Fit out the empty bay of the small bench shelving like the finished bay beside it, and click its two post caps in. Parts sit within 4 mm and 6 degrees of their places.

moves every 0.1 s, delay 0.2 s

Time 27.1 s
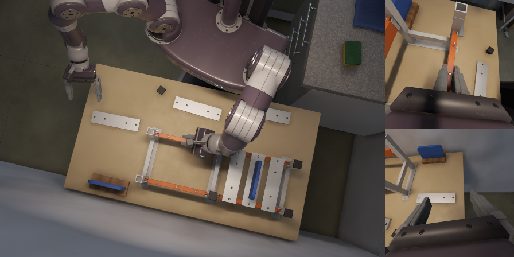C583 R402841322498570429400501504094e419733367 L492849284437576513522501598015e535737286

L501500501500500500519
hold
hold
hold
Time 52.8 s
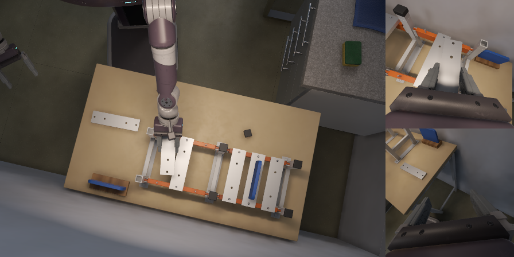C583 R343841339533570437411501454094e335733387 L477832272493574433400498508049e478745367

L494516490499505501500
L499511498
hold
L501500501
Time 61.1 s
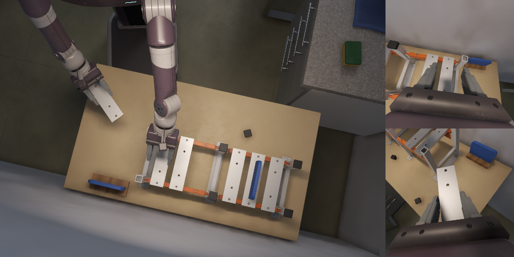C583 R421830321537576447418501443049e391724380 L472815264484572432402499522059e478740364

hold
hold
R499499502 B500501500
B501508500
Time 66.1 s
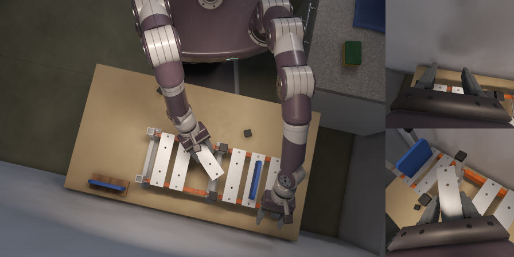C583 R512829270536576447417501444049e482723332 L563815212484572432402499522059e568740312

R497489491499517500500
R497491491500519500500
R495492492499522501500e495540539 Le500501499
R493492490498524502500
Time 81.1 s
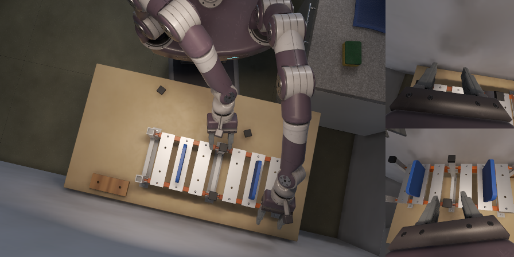C583 R527820278502577436400500496052e493725350 L563815212484572432402499522059e568740313

R532544516500493500500
R526548514500494499500
R523550513500494499500
R522550513500494499500
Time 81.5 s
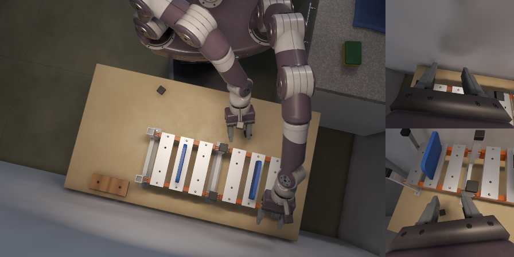C583 R544835286509577437401499485052e504737349 L563815212484572432402499522059e568740313

R521549512500495499500
R518547511500496499500
R512539508500497499500
R505528504
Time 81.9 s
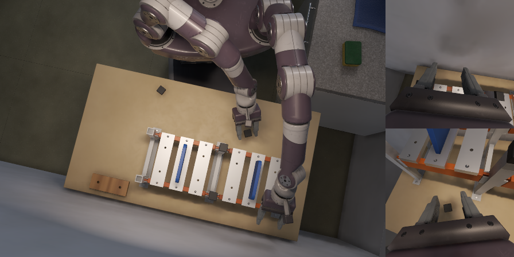C583 R554856291514577438403499478052e513754348 L563815212484572432402499522059e568740313

R501515503
R499505502
hold
hold
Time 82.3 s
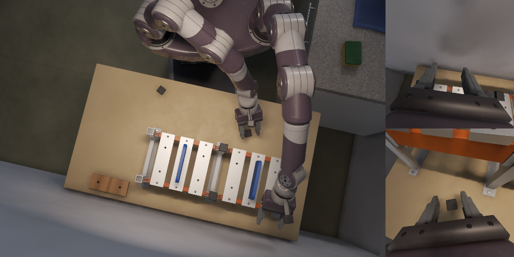C583 R558869293515577438403499475052e517766347 L563815212484572432402499522059e568740313

R499507501501499499500
R498514501
R498515501
R499512501
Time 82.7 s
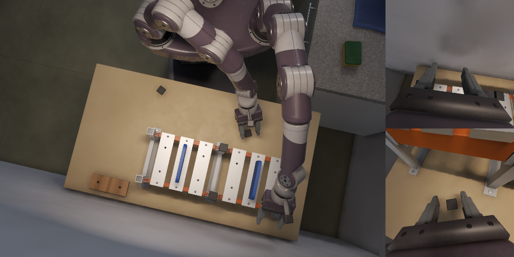C583 R558870293516577438403500475052e516767347 L563815212484572432402499522059e568740313

R499507501
R499502501
hold
R499499501500500500460
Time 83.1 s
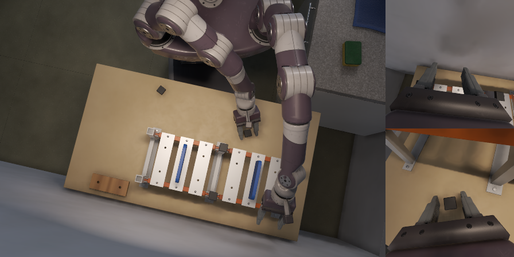C583 R557876293517577439403501475052e517772347 L563815212484572432402499522059e568740313

R499499501500500500460
R499499501500500500460
R500499501500500500490
R500497501500500500490
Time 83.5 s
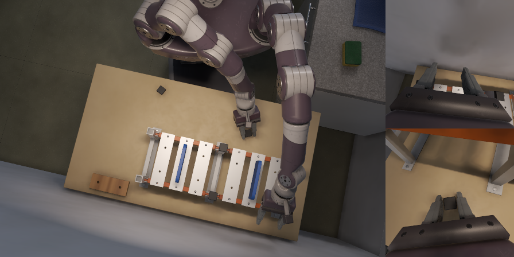C583 R557876293517577439403501475028e517772347 L563815212484572432402499522059e568740313

R499487501500500500490
R499476501
R499473501
R499476500
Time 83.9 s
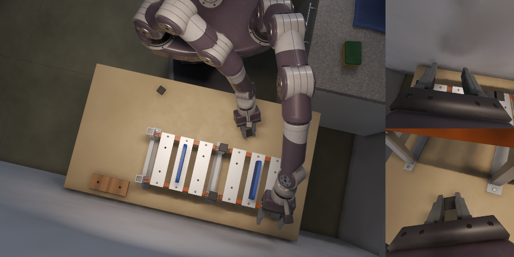C583 R557874293517577439403500474028e517770347 L563815212484572432402499522059e568740313

R499486500
R499495500
hold
hold
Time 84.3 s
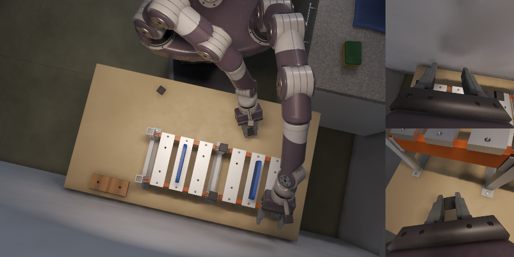C583 R557865293517578439403501474028e515762348 L563815212484572432402499522059e568740313

R490492501
R479483501500501500500
R468474500
R461469499500502500500
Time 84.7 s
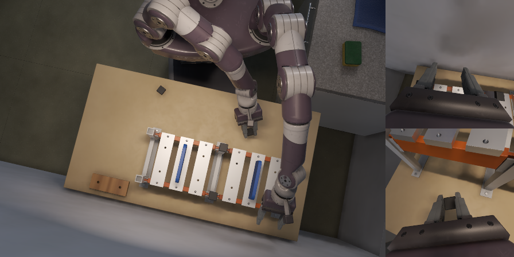C583 R556864293517577439403501474028e514761348 L563815212484572432402499522059e568740313

R458467498500503500500
R458467498
R458466498499502501500
R457466499500503501500
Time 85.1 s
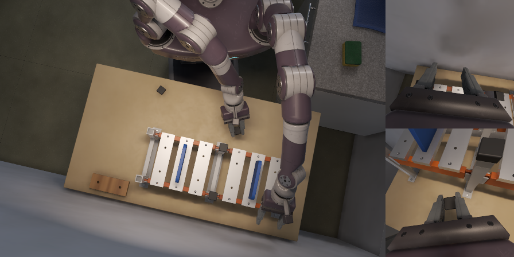C583 R541851292516578439403502476028e502749351 L563815212484572432402499522059e568740313

R457466499500503501500
R458467498500503501500
R456468495500503501500
R456469491499504500500
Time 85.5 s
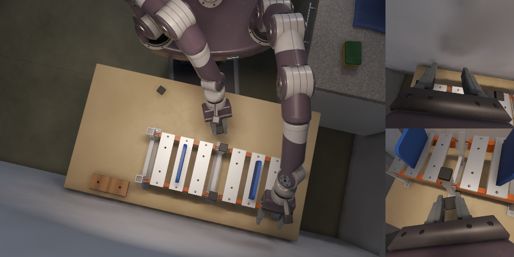C583 R523837292515577438402502479028e488735355 L563815212484572432402499522059e568740313

R455474488499505500500
R453478484499506501500
R452483479499507501500
R452488474499508501500
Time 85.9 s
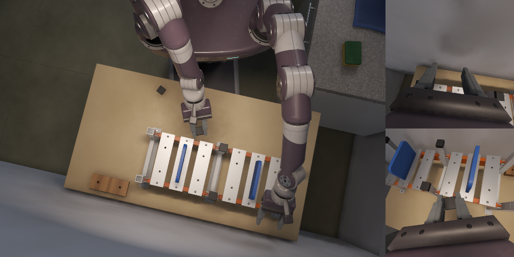C583 R505825288512577438401502484028e480721356 L563815212484572432402499522059e568741313

R453494470499509501500
R456499467499509501500
R458503465499510500500
R459506464500510500500
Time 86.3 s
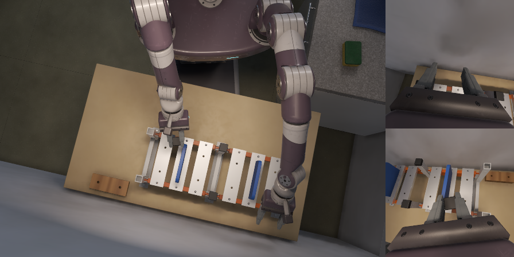C583 R485820277505577437400501494028e474719354 L563815212484572432402499522059e568740313

R460507464500510501500
R460508464499510501500
R461508465499510501500
R464508468499509500500
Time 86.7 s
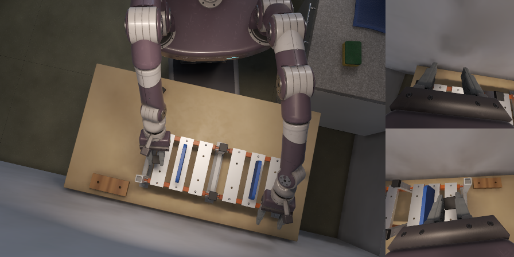C583 R468822261496578437400501508028e470724343 L563815212484572432402499522059e568740313

R475512478499506500500
R486514489499504501500
R495509497499502501500
hold
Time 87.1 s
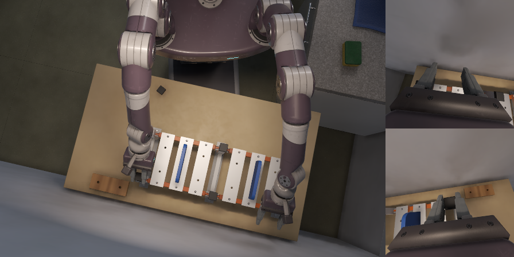C583 R454827248489578438402502520028e465730330 L563815212484572432402499522059e568740313

hold
hold
R500502501
R499504501500500501500
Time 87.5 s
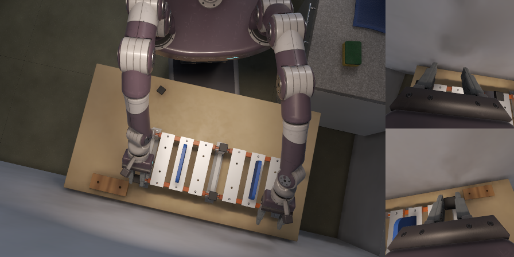C583 R453829247487577437402501521028e465732328 L563815212484572432402499522059e568740313

R500503501
R500501501
R500502502
R500503502
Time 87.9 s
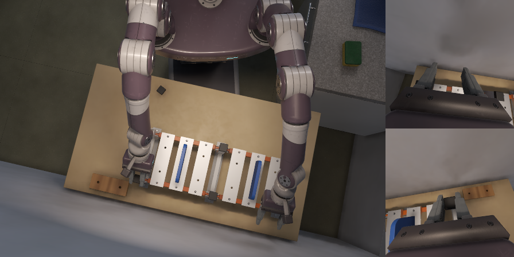C583 R453831247487577437402500521028e465732327 L563815212484572432402499522059e568740313

R500505501
R500507501
R500510501e500511498
R500512501e500515501 Le500499498
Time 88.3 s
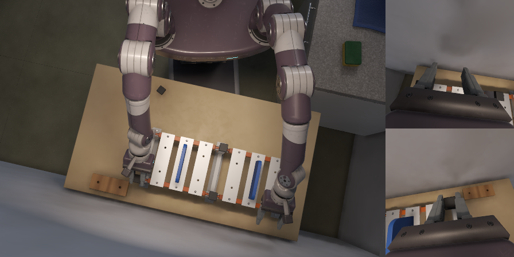C583 R453832247487577438402500521028e465734327 L563815212484572432402499522059e568740313

R500512501e500515500
R500515501e500512497
R500516501e500510496
R500515501e500508496
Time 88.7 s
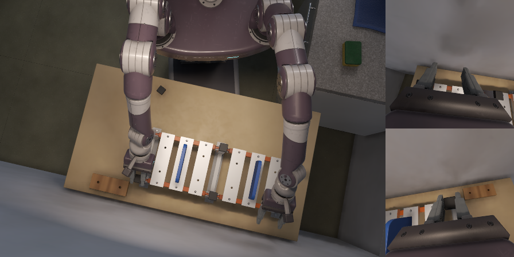C583 R453834247486576437402500521028e465738327 L563814213484571432402499522059e568740312

R500509501e500504497
R500504501e500500499
R500500501
R500498501
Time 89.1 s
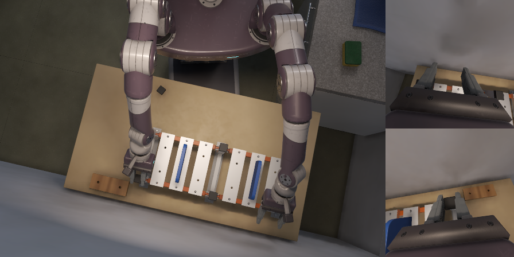C583 R453834247486576436402500521028e465738328 L563815213484572432402499522059e568740312

R500497501
hold
hold
hold
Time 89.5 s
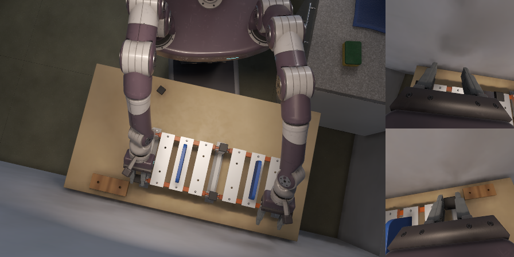C583 R453834247486576437402500521028e465737329 L562815212484572432402499522059e568740312

R500497501501500500515 L493501511500504500493
R500495501 L484504521500509500500
R498487504501501500500 L475506531500514500500
R495477506500502500500 L470507538501517500500
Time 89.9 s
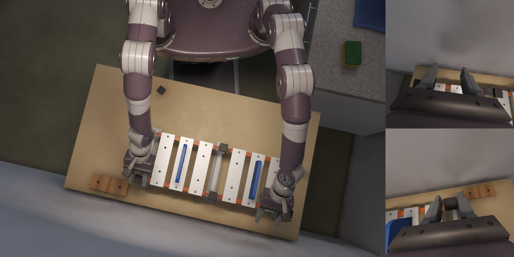C583 R453833246486577437402500521043e465737328 L560815215481572433403499526052e568739313

R485470513499506500500 L466508542501519500500
R474468521498511500500 L466509543501519500500
R467468525498513501500 L466509543501519500500
R465468526498514501500 L466508543501519500500
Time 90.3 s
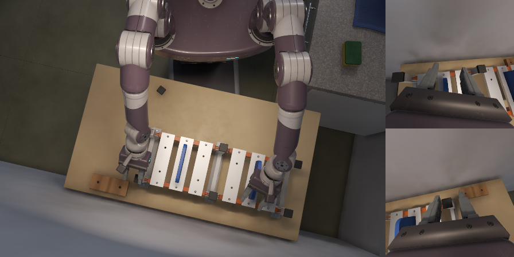C583 R449823250482576438404500528043e465729331 L547819230466572440413500549052e566737321

R465468527498515501500 L466509543501520500500
R465469527498515501500 L466509543502520500500
R466470527498514502500 L467509543501519500500
R468472526498513502500 L468509544501519500500
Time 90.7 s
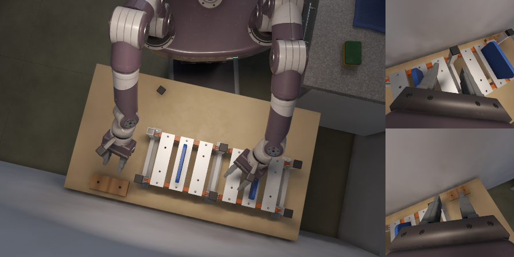C583 R434809261469574440412501547043e462717340 L533823248451573452430500571052e563736328

R475477521499511501500 L467509544501520500500
R482484515500509501500 L467509544501520500500
R490492508 L468509544501520500500
R497497503 L469508543501519500500
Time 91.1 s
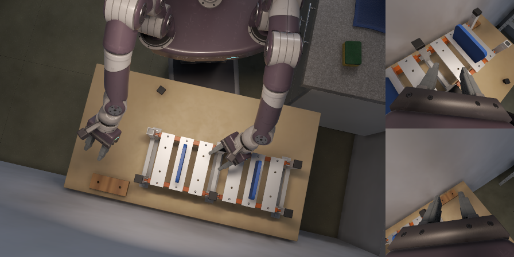C583 R422798270458571444421502561043e462709349 L518827267441574468453500588052e560735333

L469508544501519500500
L469509545501519500500
L469510545501520500500
L469511544501520500500
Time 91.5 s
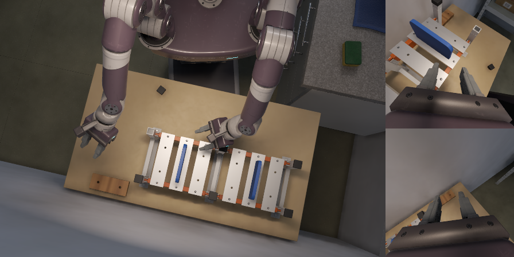C583 R420797271456571445422501563043e461707350 L505831285435574486479500598052e555735336

L470514544501519500500
L470516544501519499500
L471519544500519499500
L472522543500519500500
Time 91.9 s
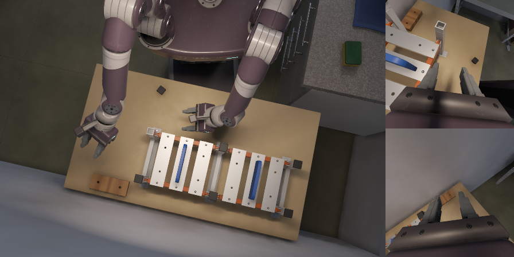C583 R420797271456571445422501563043e461707350 L491837303434575505507499600052e548737338

L473526542500518500500
L473528540500518500500
L474530539500517500500
L475531538500517500500
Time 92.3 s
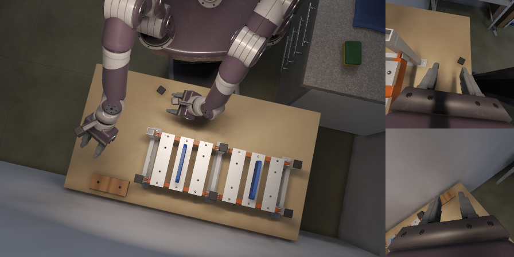C583 R420797271456571445422501563043e461707350 L479847321439576522533500594052e538744338

L477531536500516500500
L480530533500514500500
L487527522500509500500
L495522510500504501500
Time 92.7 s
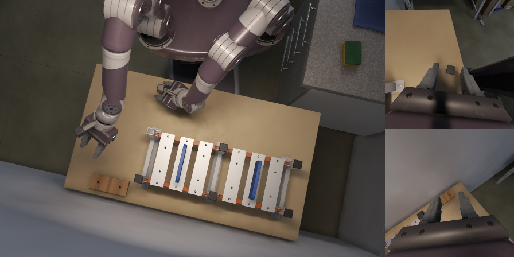C583 R420797271456571445422501563043e461707350 L468861337447576536556499583052e525756339

L499513504
hold
L501500501
hold
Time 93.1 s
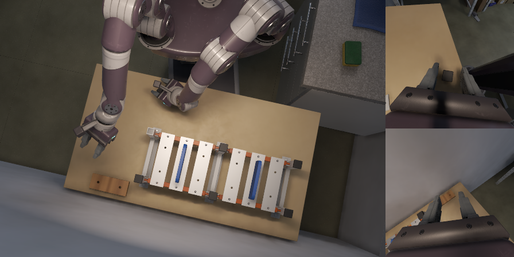C583 R420797271456571445422501563043e462707350 L465869341449576540561499580052e520764339

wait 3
L501500500
hold
L500499500
hold
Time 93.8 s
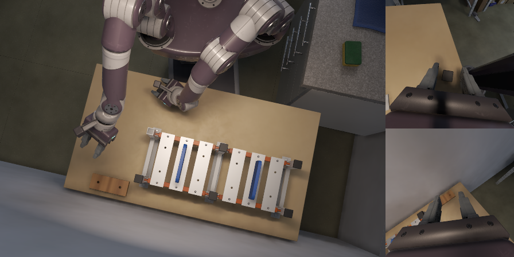C583 R420797271456571445422501563043e461707350 L465869341448576540560499580052e520765339

hold
L502506501499500499500
L502513501498500499500
L501515501
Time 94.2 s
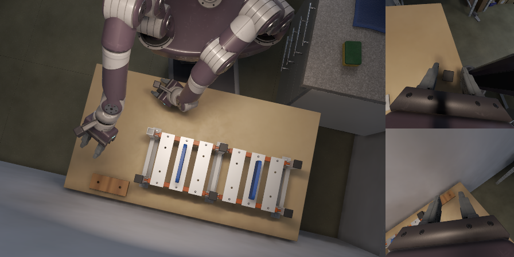C583 R420797271456571445422501563043e461707350 L465869341448576540560499580052e520765339

L501512501
L501506501
R502498501
hold
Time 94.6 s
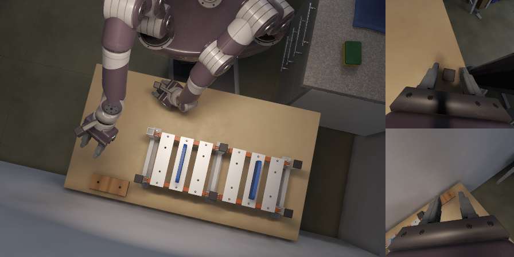C583 R420797271456571445422501563043e461707350 L465875341449577539560500580052e519769339

L501499501500501500460
L501499501500501500460
L501499500500500500462
hold
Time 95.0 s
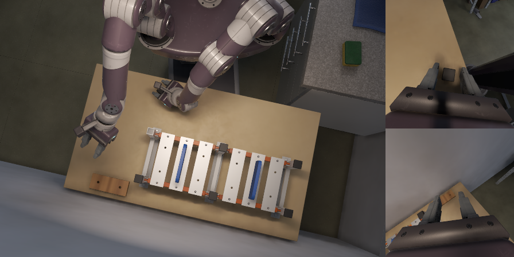C583 R421797271456571445422501563043e462707350 L465876341449577539561500579038e519770339

L501498501
L500488501
L500477501
L501473501
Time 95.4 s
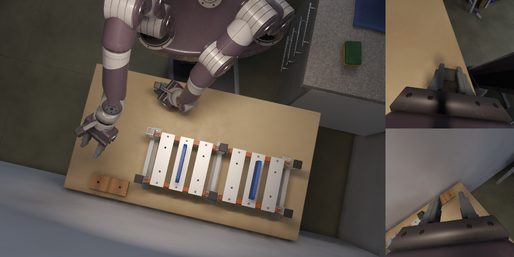C583 R420797271456571445422501563043e462707350 L465875341449577539561500579028e519769339

L501476502
L501486501
hold
hold
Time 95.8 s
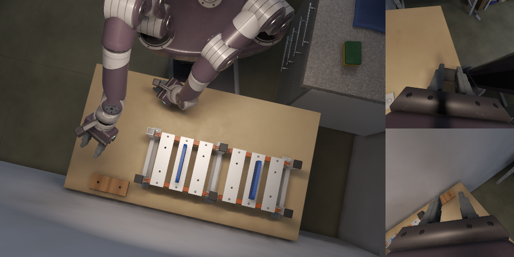C583 R420797271456571445422501563043e462707350 L465865341449577538561500579028e521761340

L500499501
L501497500
L500490493499498501500
L499482485500496501500
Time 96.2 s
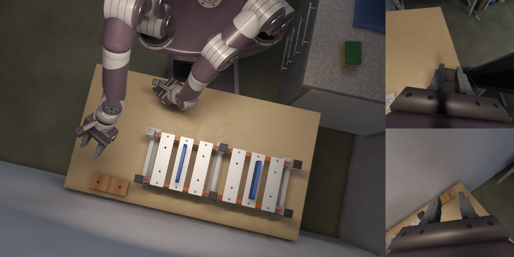C583 R420797271456571445422501563043e462707350 L465864341450577539561500579028e521760340

L497473477500494500500
R501499501 L496465471500492500500
L496462468500491500500
L496462466500491500500
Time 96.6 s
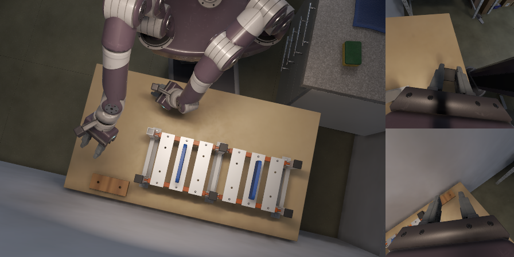C583 R420797271456571445422501563043e462707350 L464855333446577535555501584028e523755339

L496464464500491500500
L495466461500490500500
L495469459500489500500
L495473458500489500500
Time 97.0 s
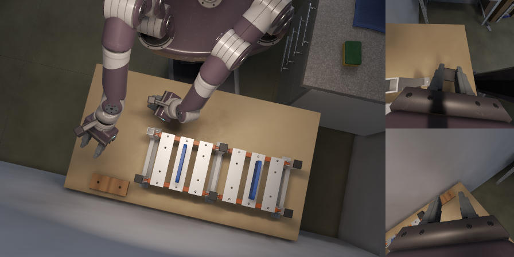C583 R420797271456571445422501563043e462707350 L462839317442577527543500590028e527745337

L495475457499489500500
L495479460499489500500
L497491471500492500500
L499503485500495500500
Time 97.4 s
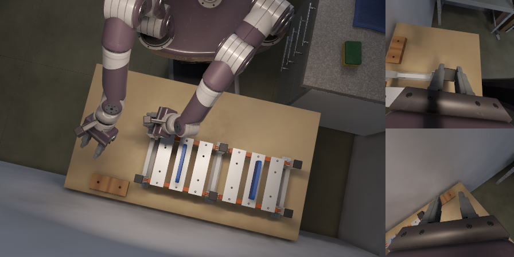C583 R420797271456571445422501563043e462707350 L460828298439577518528500596028e529741332

L500505494
L501502499
hold
hold
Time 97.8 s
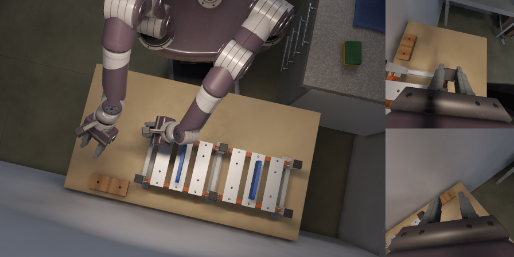C583 R420797271456571445422501563043e462707350 L459828292438577514521500598028e528743329

hold
hold
L501499502
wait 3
L502501501499500501500
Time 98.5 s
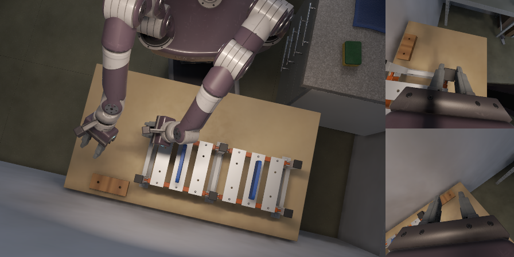C583 R420797271456571445422501563043e462707350 L459828292438577514521500598028e528743329

L502502502
L502502502
L501502501
L501502501
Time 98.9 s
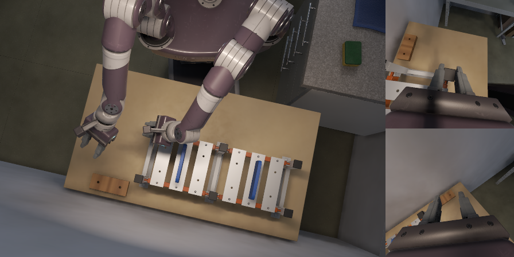C583 R420797271456571445422501563043e462707350 L459829292437577513521501598028e529743329

L501503501
L501505501
L501507501
L501510501
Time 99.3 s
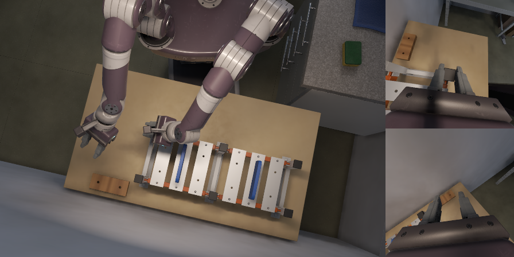C583 R420797271456571445422501563043e462707350 L459831292437577513522501598028e528744329

L501511501
L502513502
L502516502
hold
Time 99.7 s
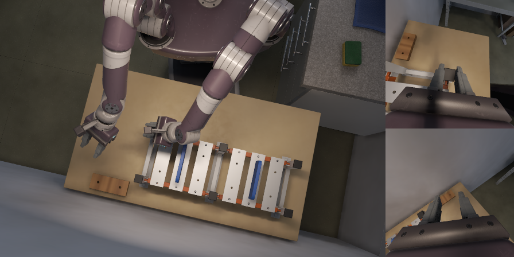C583 R421797272456571445422501563043e462707350 L459833292436576513521501598028e528746328

L501514502
L501509502
L501503502
L501500502
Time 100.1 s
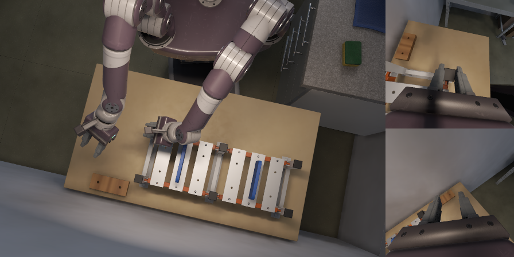C583 R421797272456571445422501563043e461707350 L459833292436576513521501598028e528747328

L501497502
hold
hold
hold
